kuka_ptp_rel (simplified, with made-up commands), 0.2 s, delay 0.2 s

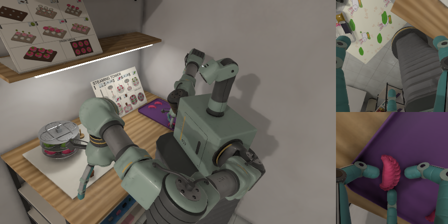R joints 60 137 -144 116 -111 16 -67, -146 -528 824, -1 0 -100, -73 -68 0, 46, tips 0 -31 133, 27 16 132, -26 15 133. L joints 113 20 -88 96 -108 120 -53, 450 49 1175, 0 0 -100, 0 -100 0, 142, tips 0 82 147, 71 -41 147, -71 -41 147. Torso joints 403. Base. Camera 522 495 1721, -43 -72 -55, -89 43 13

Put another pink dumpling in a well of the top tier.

R: GRIP(24.6)
R: SET_thumb({thumb_x 0.0, thumb_y 4.9, thumb_z -0.1})
R: SET_index({index_x -6.6, index_y -4.1, index_z -0.1})
R: SET_middle({middle_x 5.0, middle_y -2.8, middle_z -0.1})
